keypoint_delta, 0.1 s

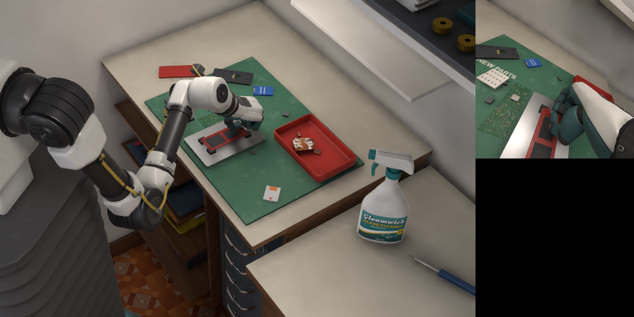R 2 1250 1281, -6 99 11, 88 0 47, 0, tips 17 36 107, 20 53 108, 7 45 63, -10 43 56, -22 42 51. Base. Camera 2172, -1 73 68, 100 1 0

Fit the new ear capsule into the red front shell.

R501500500498500499498501499t500505497i501495497m500500500r500500500l500500500 B500500500
